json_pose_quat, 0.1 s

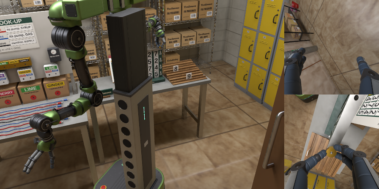R 145 -885 1082, 0 1 -100, 97 -25 0, 17, tips 0 -21 143, 12 13 146, -12 14 146. L 86 561 920, 1 59 -81, -2 -81 -59, 126, tips 0 75 145, 12 -74 147, -12 -74 147. Base. Camera -788 988 1760, 46 -74 -49, -86 -50 -6
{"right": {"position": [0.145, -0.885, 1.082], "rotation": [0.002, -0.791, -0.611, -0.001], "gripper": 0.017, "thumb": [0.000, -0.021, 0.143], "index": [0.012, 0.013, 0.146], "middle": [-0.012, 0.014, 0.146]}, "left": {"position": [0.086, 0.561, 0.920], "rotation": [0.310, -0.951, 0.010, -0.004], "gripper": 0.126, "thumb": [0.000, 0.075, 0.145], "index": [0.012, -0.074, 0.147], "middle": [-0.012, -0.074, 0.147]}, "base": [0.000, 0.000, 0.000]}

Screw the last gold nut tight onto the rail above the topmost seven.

{"right": {"position": [0.144, -0.886, 1.084], "rotation": [0.002, -0.795, -0.607, 0.000], "gripper": 0.021, "thumb": [0.000, -0.023, 0.143], "index": [0.012, 0.017, 0.145], "middle": [-0.012, 0.016, 0.146]}}
